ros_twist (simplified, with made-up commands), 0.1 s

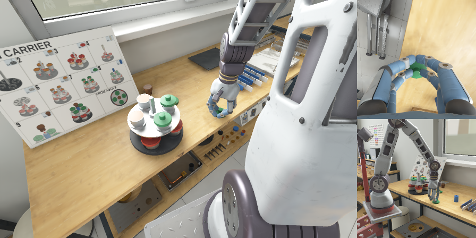R 639 -159 25, -1 0 -100, 83 56 0, 0, tips 19 -8 144, 18 6 144, -18 14 146, -18 -15 146. Base. Camera 304 159 462, 62 -26 -74, -39 -92 0

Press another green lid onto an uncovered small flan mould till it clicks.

twist: {linear: {x: -0.011, y: 0.056, z: 0.131}, angular: {x: 0.00, y: 0.00, z: 0.00}}
gripper: {position: 0.002}
thumb: {thumb_x: 0.000, thumb_y: 0.000, thumb_z: 0.000}
index: {index_x: 0.000, index_y: 0.000, index_z: 0.000}
middle: {middle_x: 0.000, middle_y: 0.000, middle_z: 0.000}
ring: {ring_x: 0.000, ring_y: 0.000, ring_z: 0.000}
cmd_vel: {linear: {x: 0.000, y: 0.000}, angular: {z: 0.00}}
